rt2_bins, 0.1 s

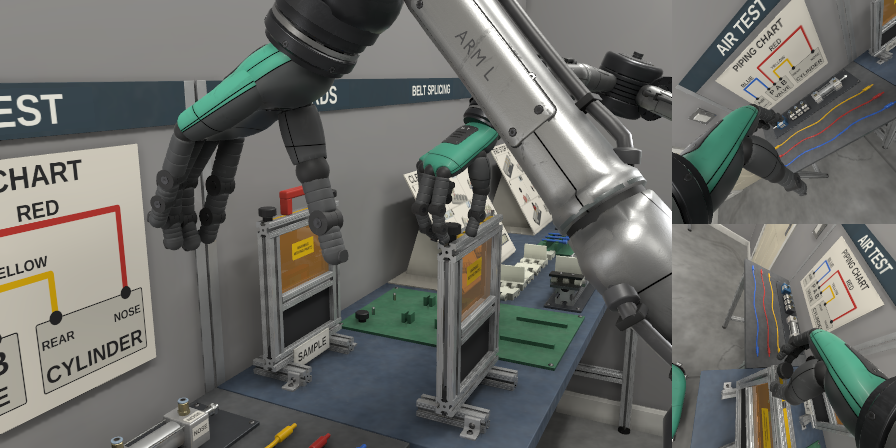R 396 42 278, 1 -1 -100, 51 86 -1, 36, tips 15 21 125, 24 72 126, 6 72 126, -10 40 66, -22 39 59. L 380 459 360, 0 0 -100, -100 0 0, 96, tips 15 12 123, 21 -106 124, 4 -106 125, -13 -107 122, -28 -104 102. Base. Camera 105 806 465, 51 -83 -21, -85 -52 -2

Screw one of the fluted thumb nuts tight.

0 128 128 128 128 128 166 159 128 128 128 128 128 128 128 128 128 128 128 128 128 128 128 128 128 128 128 128 128 0 128 128 128 128 128 128 128 128 128 128 128 128 128 128 128 128 128 128
